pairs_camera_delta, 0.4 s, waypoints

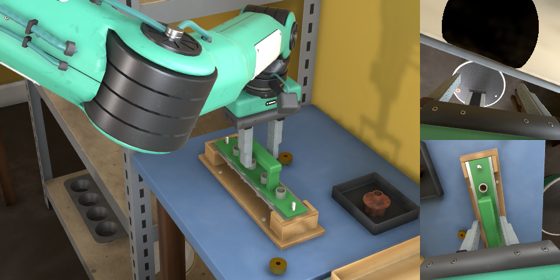R 78 23 1037, 0 84 55, -89 25 -39, 38. L -254 -145 1151, -1 84 55, 62 43 -65, 110. Base. Camera 666, 0 -84 -55

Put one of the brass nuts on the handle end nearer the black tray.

R: position x=+0 y=-15 z=-13 rotation rx=+0.1 ry=-0.5 rz=-0.3 | L: position x=+0 y=+0 z=+0 rotation rx=+0.0 ry=+0.0 rz=-0.1
